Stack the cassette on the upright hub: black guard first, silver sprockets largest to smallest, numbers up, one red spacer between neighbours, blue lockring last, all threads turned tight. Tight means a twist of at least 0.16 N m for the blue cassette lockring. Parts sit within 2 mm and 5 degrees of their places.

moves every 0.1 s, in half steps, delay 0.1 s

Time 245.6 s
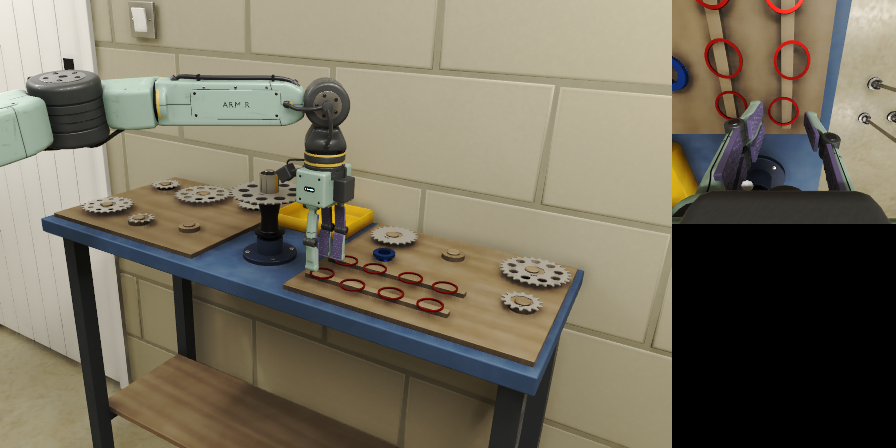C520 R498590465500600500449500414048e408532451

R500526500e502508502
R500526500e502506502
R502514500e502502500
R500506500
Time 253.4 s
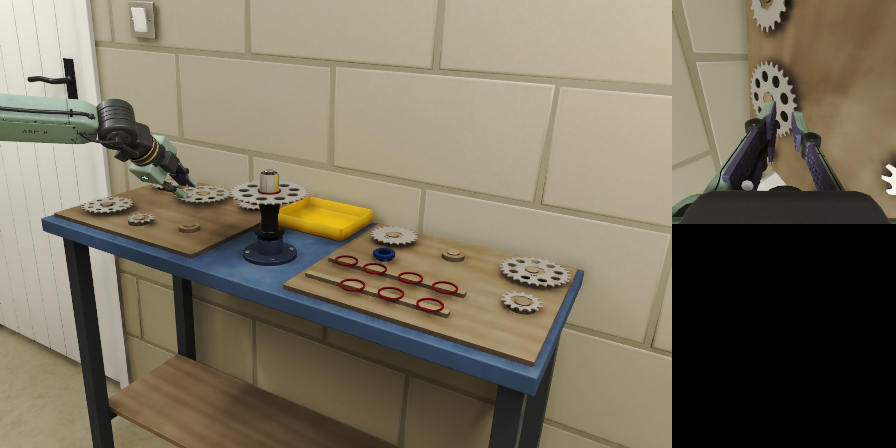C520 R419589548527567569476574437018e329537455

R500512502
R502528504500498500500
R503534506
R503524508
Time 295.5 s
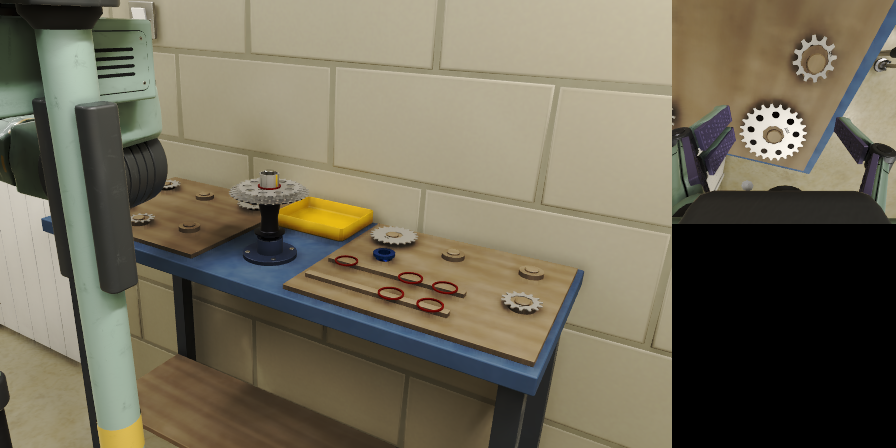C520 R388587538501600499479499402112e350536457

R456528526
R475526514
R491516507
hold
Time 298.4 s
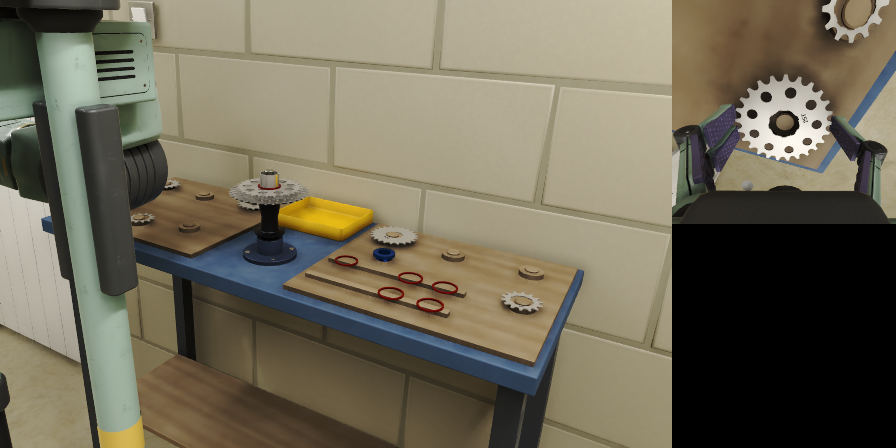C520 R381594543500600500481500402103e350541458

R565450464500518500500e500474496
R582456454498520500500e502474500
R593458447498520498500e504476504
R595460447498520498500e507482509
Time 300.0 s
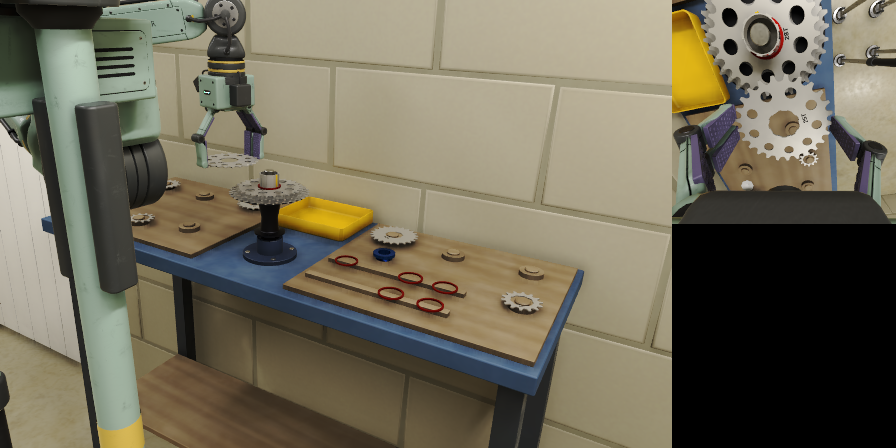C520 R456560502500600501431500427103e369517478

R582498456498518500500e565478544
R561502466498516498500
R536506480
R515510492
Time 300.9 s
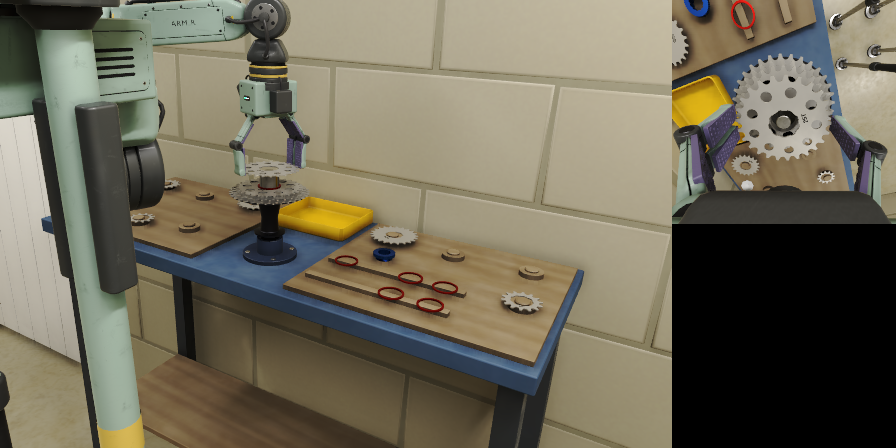C520 R473561493500600500423500436103e384513489

R500504500
R502508500
R502512500
R500510500
hold
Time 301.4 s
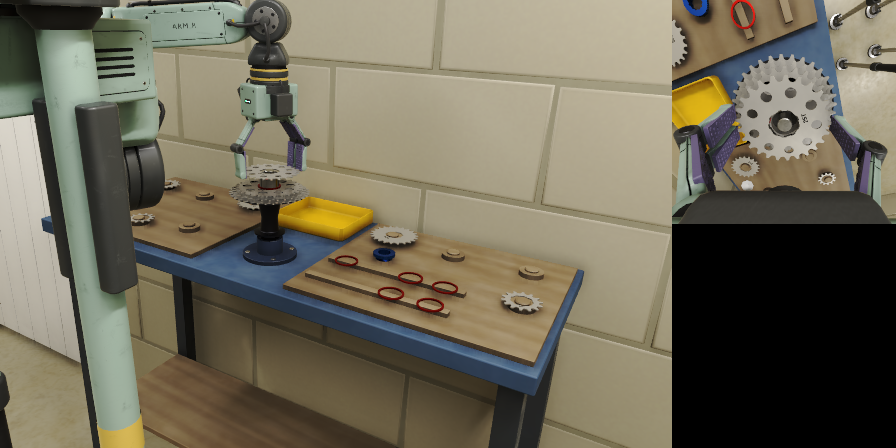C520 R473563493500600500423500436103e384513489

R500506500
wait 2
R498504500
R496502500
hold
R498504500
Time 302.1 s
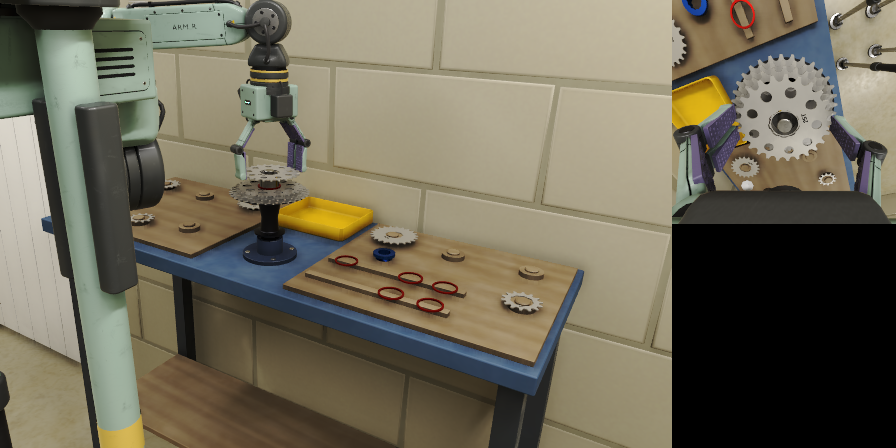C520 R473563493500600500423500436103e384514489

hold
hold
hold
R500510500
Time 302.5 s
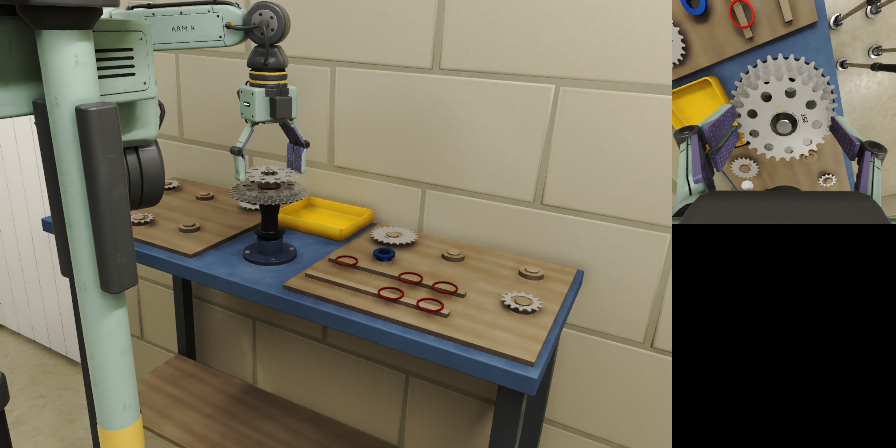C520 R473564493500600500423500436103e383514489

R500520500
R500522500
R500520500500500500510e498502500
R500512500500500500509
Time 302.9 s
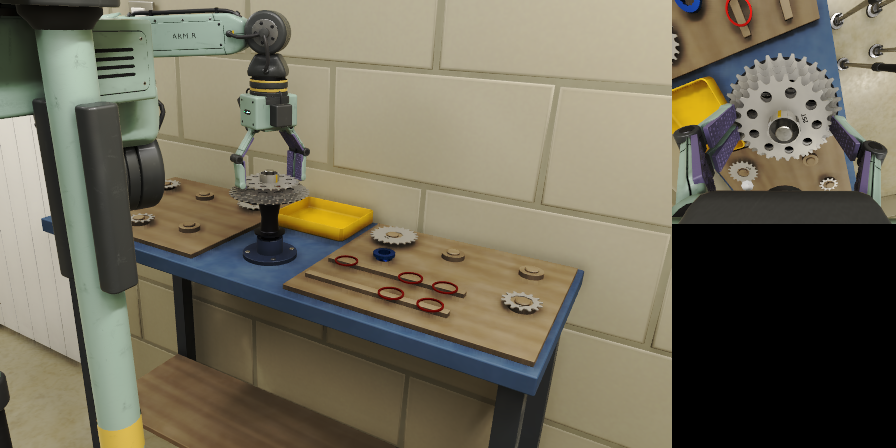C520 R473567493500600500423500436103e383516490

R500504500
hold
R500496500
R500478500
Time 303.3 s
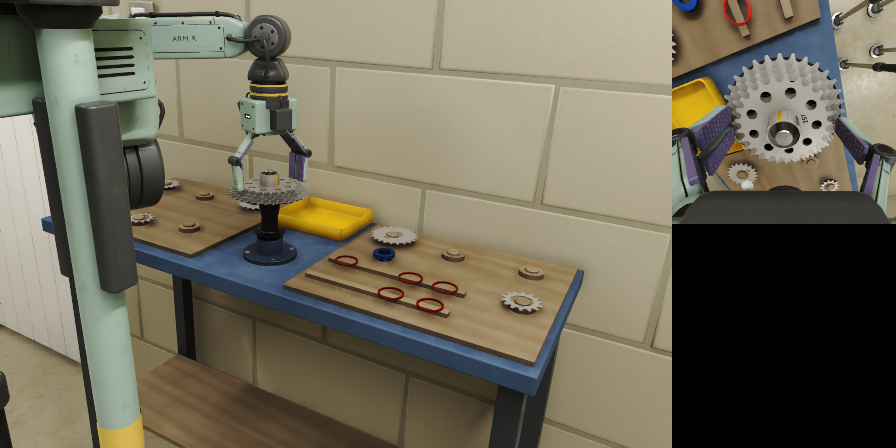C520 R473569493500600500423500436112e383515490

R506460495502498500460
R528462475500494500460e528468503
R552474455500490500460e552464515
R567498441500488500460e572492535
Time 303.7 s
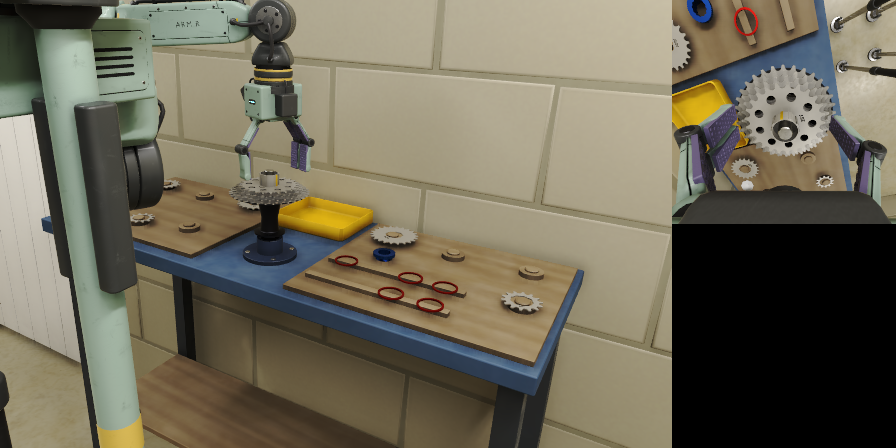C520 R477562489500600500425500434099e386512490

R570518439500488500460e581510544
R572534437498488500462e591524547
R570540439500486500500e592520539
R568544439500486498500e589504526
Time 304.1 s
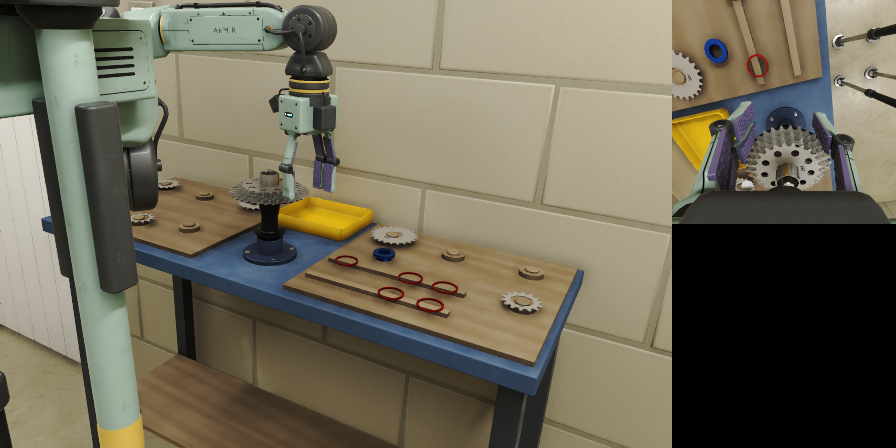C520 R492566476499600500431499427063e403512498

R569544441500488498500e593512523
R566544439500488498500e599530525
R568546439500486498500e602522514
R567544441500486498500e599506503
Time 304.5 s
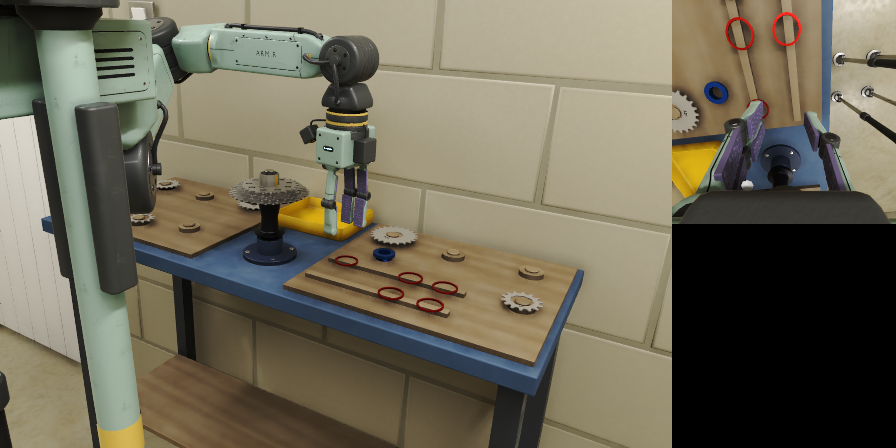C520 R507576463500600500439500421048e424515504

R567542441500488498500e598502495
R563542446500488498500e590504491
R552538455500488498500e573506489
R535534470500492498500e551508491
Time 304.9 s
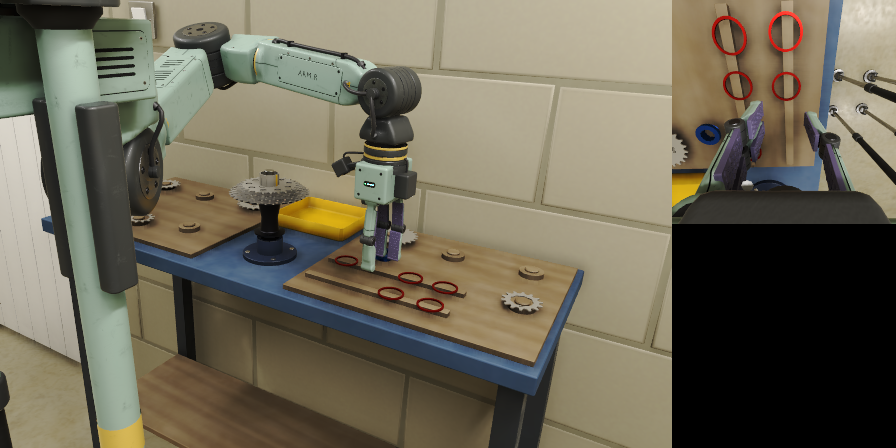C520 R521585452500600501447500415048e445516504

R519530484
R508516495
hold
R500500500
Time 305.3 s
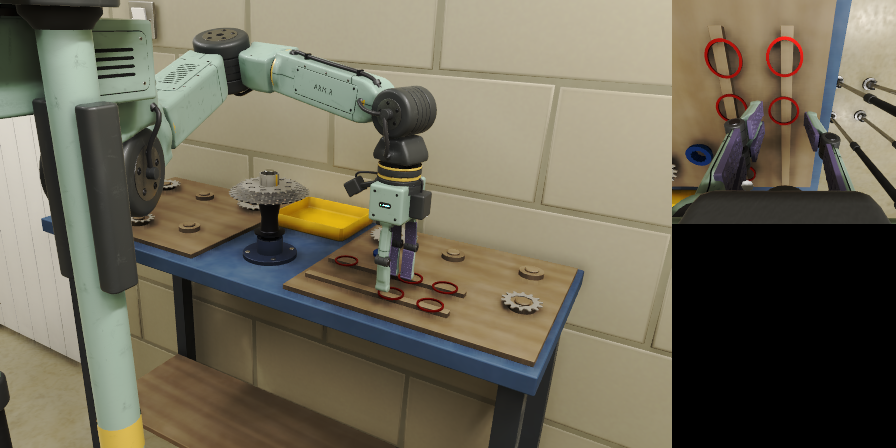C520 R525590448500600500449500414048e453518502

hold
R500502500
R500514500
R500526500
R502526500
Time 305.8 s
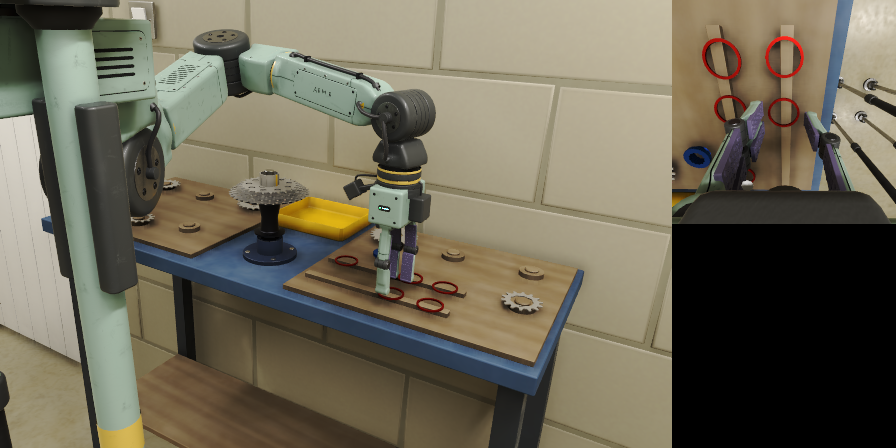C520 R525592448500600501449501414048e453519503

R502516500
hold
hold
R500500500500498500488
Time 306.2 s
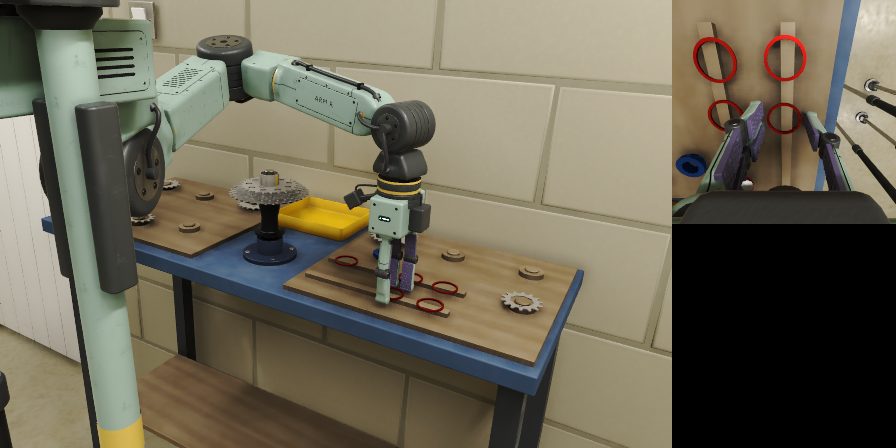C520 R525595448500600500449500414048e454521503

hold
hold
hold
hold
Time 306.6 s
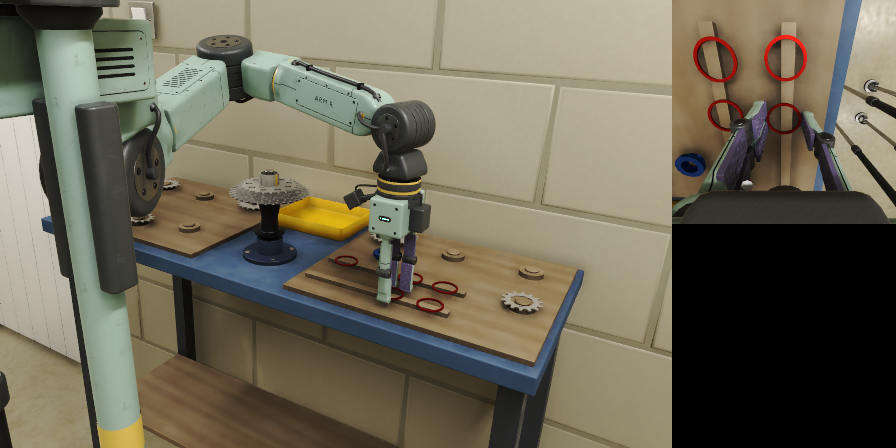C520 R525595448500600500449500414040e454521503

hold
R500498500
R500488500
R496474502
R487458511e474478501
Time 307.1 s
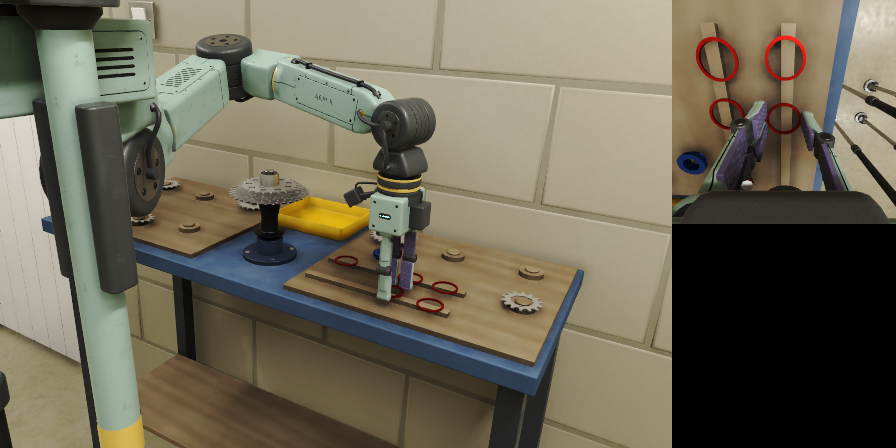C520 R525593448500600500449500414040e454520503

R474448523e456474502
R455444538e428476507
R443448550e412482506
R435448557e406488503
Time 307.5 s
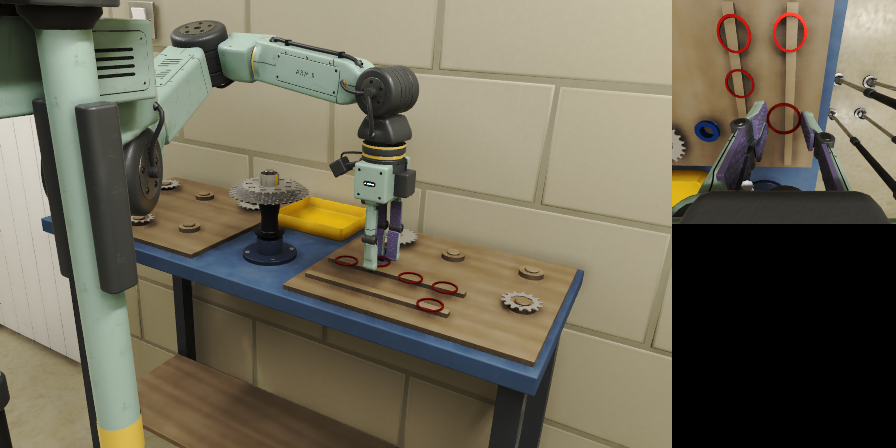C520 R518582454501600500449501414040e444516504

R433448559e402494501
R435452557e407496495
R435452559e411500491
R433450559e410502487
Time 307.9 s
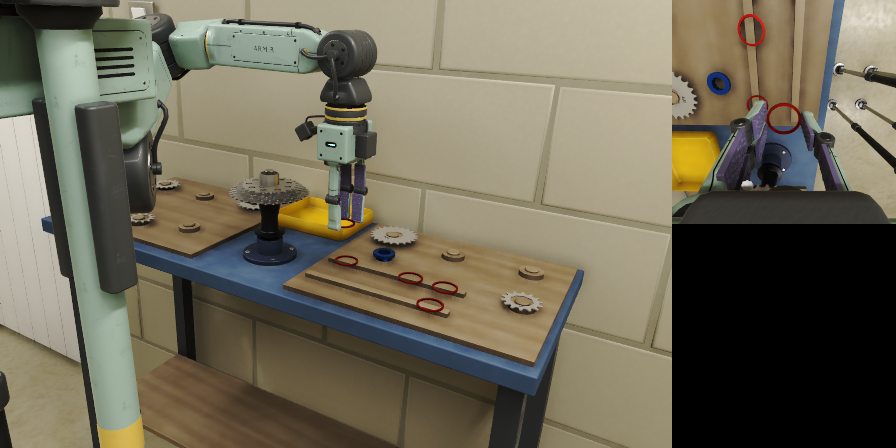C520 R504571466501600500449501414040e423514503

R433452559e416504484
R433454559e422506479
R433456559e425508477
R432464563e427514477
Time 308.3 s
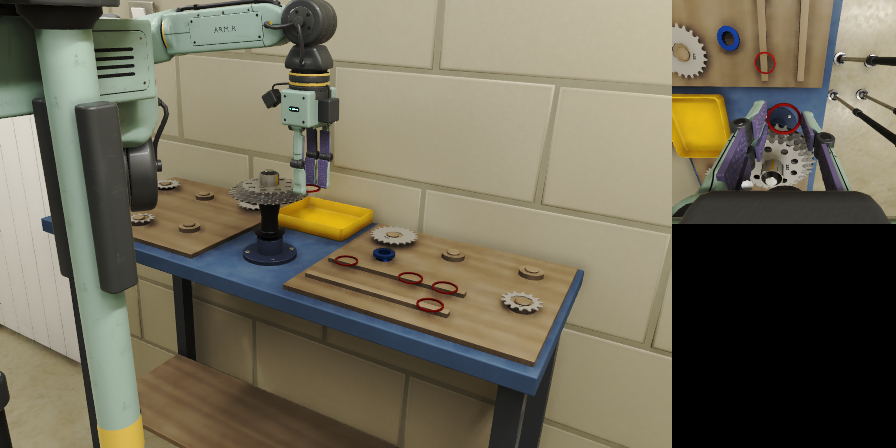C520 R489561479501600500449501414040e404515500

R432476561e433518476
R439488554e435502468
R454500541e451486467
R474508525500500502500e472488479
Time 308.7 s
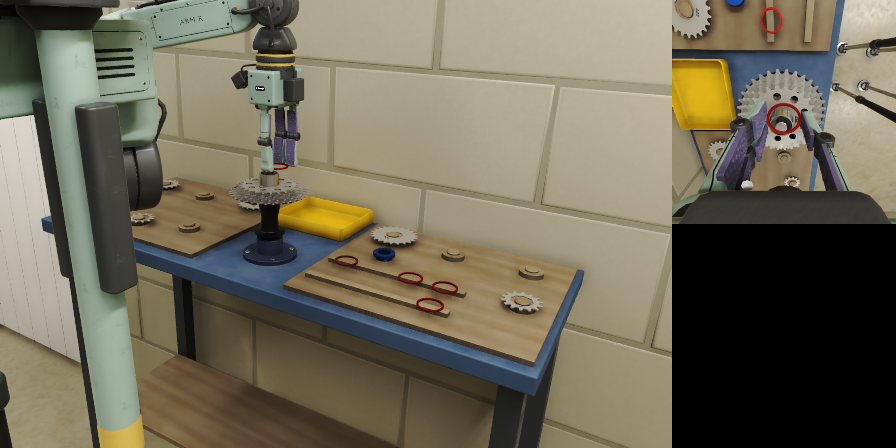C520 R475556491501600500449500414040e389518494

R489512511e487498491
hold
R500504500
hold
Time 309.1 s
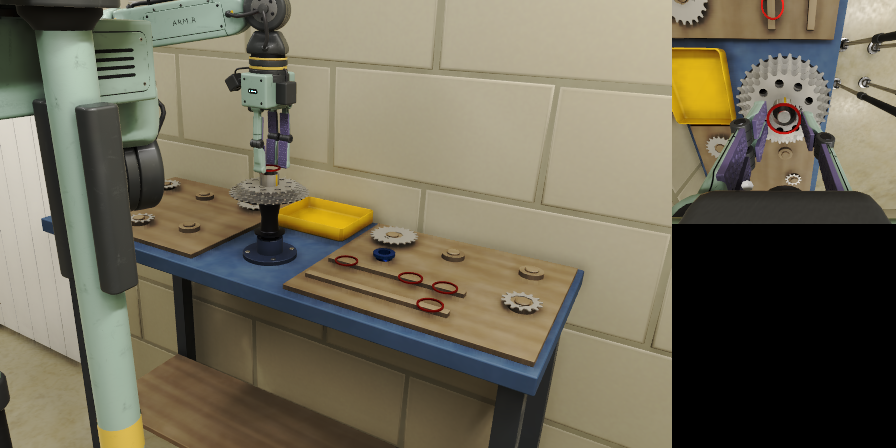C520 R473558493500600500449500414040e385516491

hold
R500504500
R500510500
R500518500
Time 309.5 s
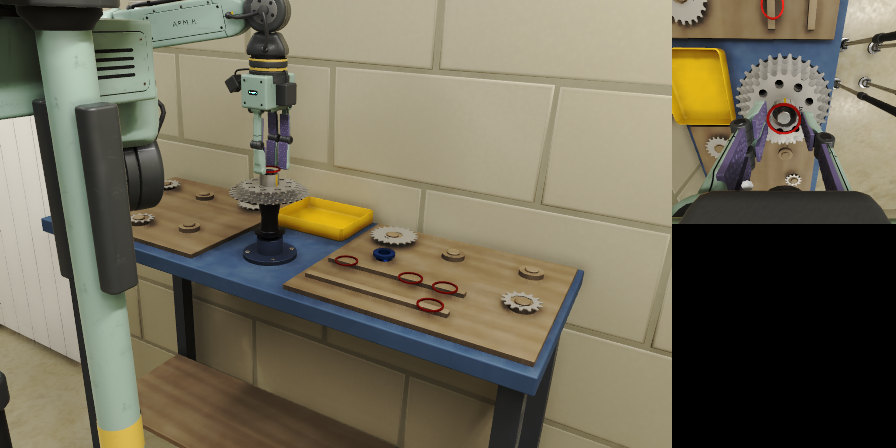C520 R473559493500600500449500414040e385517491

R500524500
R500526500
R500522500
R500512500
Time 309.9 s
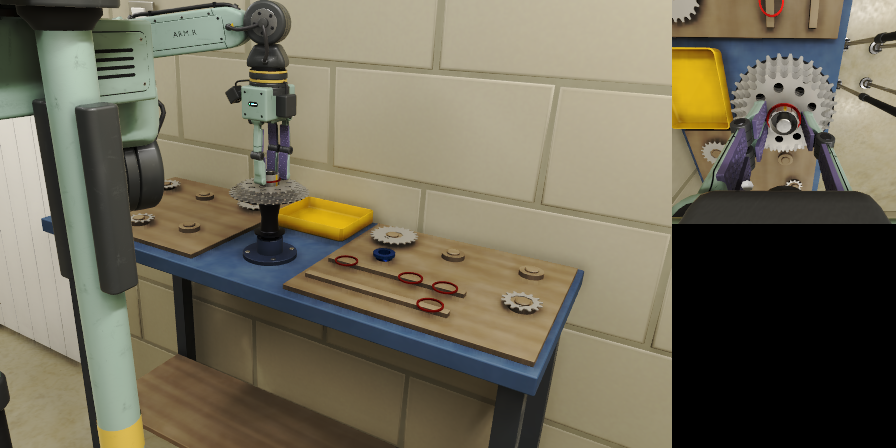C520 R473564493500600500449500414040e384519492

R500504500
hold
hold
hold
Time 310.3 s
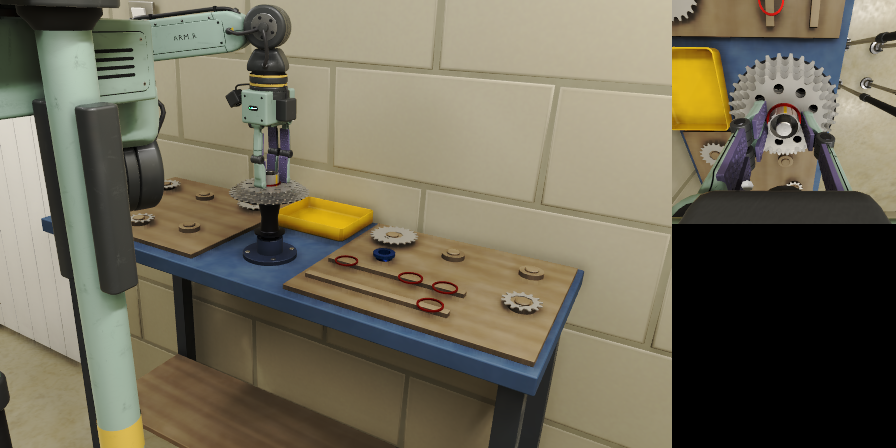C520 R473565493500600500449500414040e384520492

R500500500500500500510
R500500500500500500509
hold
hold
hold
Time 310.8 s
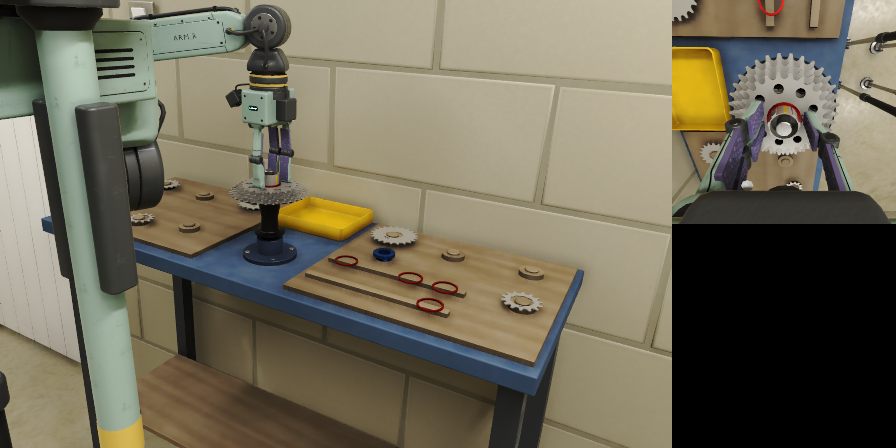C520 R473565493500600500449500414049e384520492

hold
R502488500500502500540
R504466502500502500540e506480497
R527458507500504500540e531470507
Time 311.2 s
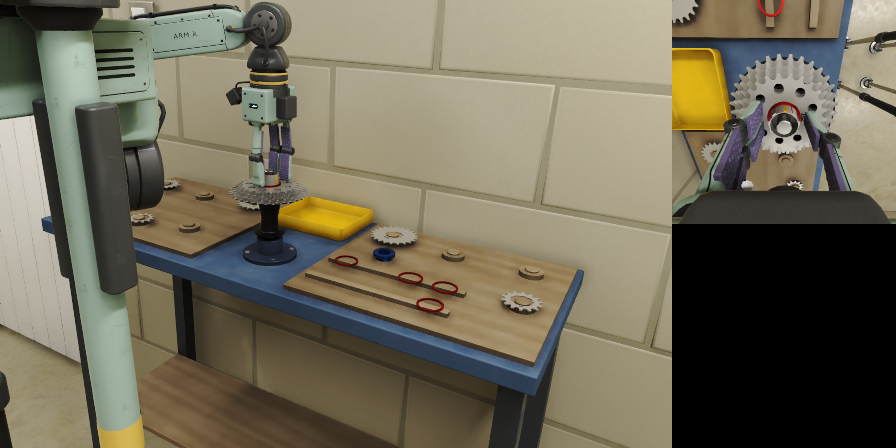C520 R473563493500600500449500414049e384520492

R564466518500508500540e565472526
R591488527500510500540e588482538
R603512530500510500540e598496541
R603532530500512500540e596506537
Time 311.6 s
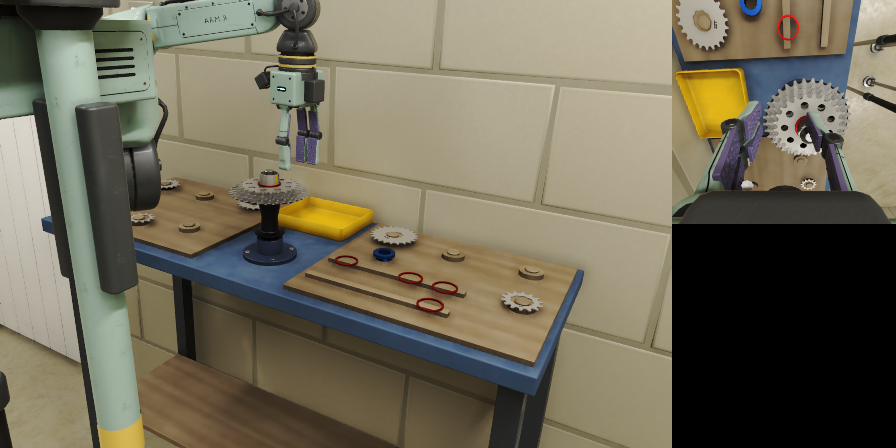C520 R488558497500600500444500417056e396514496

R597550527502512500539
R593564527502510498500
R587570526502510498500
R585574524502512498500e578536519
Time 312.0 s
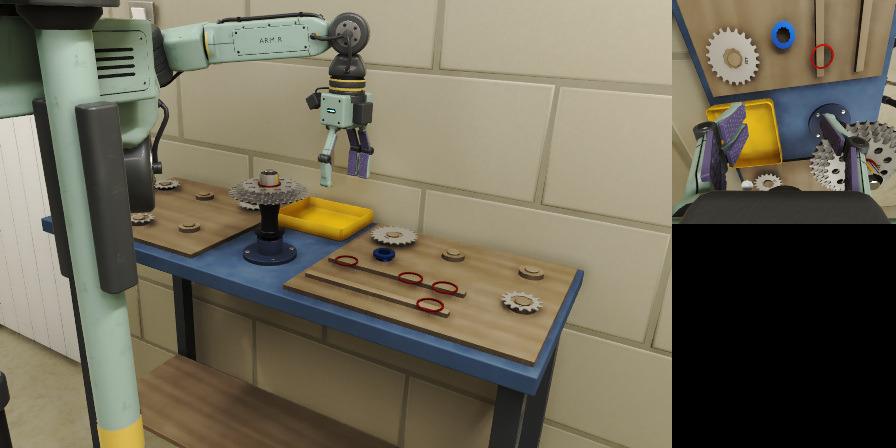C520 R508568503499600499437499422090e417518504

R587574524502512498500e576534513
R581570522502510498500
R572566521502510498500
R554556517502508498500
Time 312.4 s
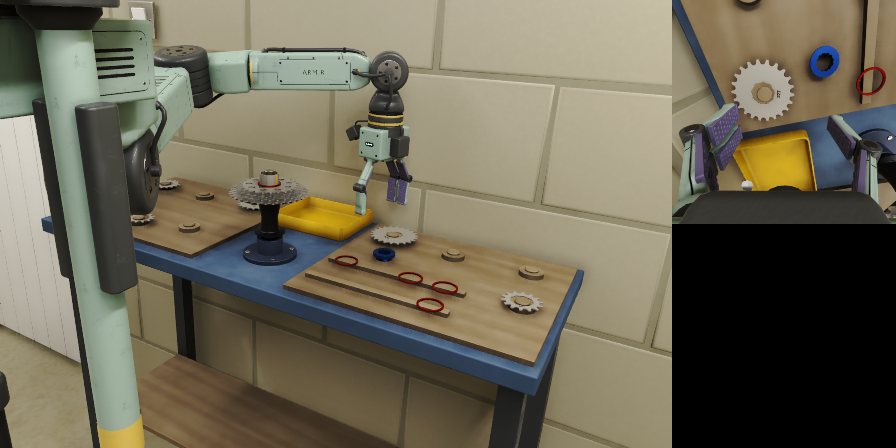C520 R526584508499600499431499428099e434526507

R533544511502506498500
R515530505
R504516502
hold
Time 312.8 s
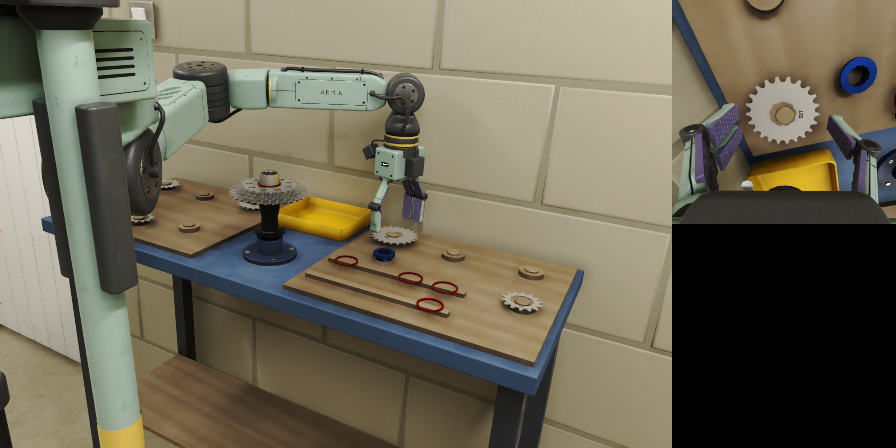C520 R532592510499600500428500430099e442532508

hold
hold
R500512502e500500500
R500526502e498504500
R500526500e502512502
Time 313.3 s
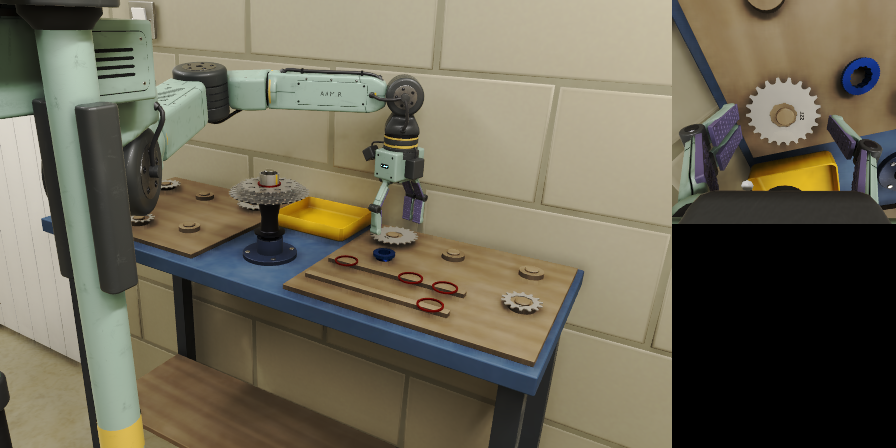C520 R532593510500600500428500430099e442532508

R500516500e502512502
R502506500e500500500
hold
hold
